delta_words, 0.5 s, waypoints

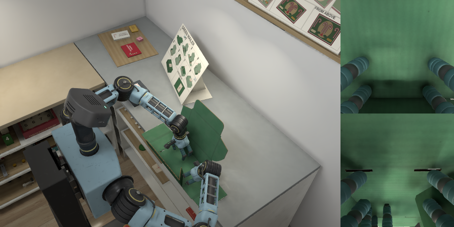R 78 1363 872, -30 85 44, -83 0 -56, 64, tips 18 -40 131, 19 40 131, -19 38 131, -19 -40 131. L 29 1375 1016, 7 100 4, -55 0 84, 62, tips 18 40 130, 19 -38 131, -19 -38 131, -19 38 131. Base. Camera 1394, -2 73 68, 100 2 0

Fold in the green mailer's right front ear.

R down 1 away 1 tipaway 0 close 1t500501500i500500500m500502500r500500500 L left 1 down 9 tipaway 1 close 1t500498501i500500501m500500500r500500500 B500500500
